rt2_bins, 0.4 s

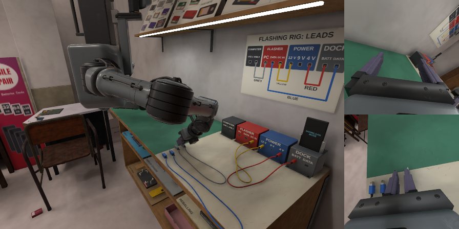R 347 -122 38, -38 56 -74, 88 47 -10, 17. L 411 258 104, 98 -19 -7, -13 -87 47, 94. Base. Camera 255 -880 478, 6 93 -36, 100 -8 -3

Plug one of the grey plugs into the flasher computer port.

0 129 129 125 128 128 128 208 128 128 128 128 128 128 0 128 128 128
